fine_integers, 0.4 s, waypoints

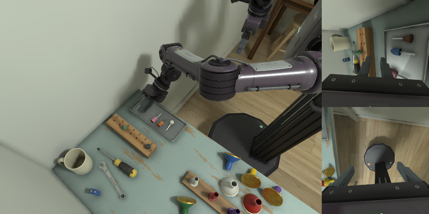R 304 46 1092, 0 0 -100, 0 -100 0, 110. L 575 388 872, 30 65 -70, -29 -64 -71, 25. Camera 313 743 1611, 23 -46 -85, -89 -46 1
30408,4594,109236,31387,15,-24,11000,57539,38832,87173,-23038,4971,-2174,2521

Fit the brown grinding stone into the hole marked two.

30413,4579,109235,31400,15,-11,11000,58460,35962,86973,-22252,10240,347,2521
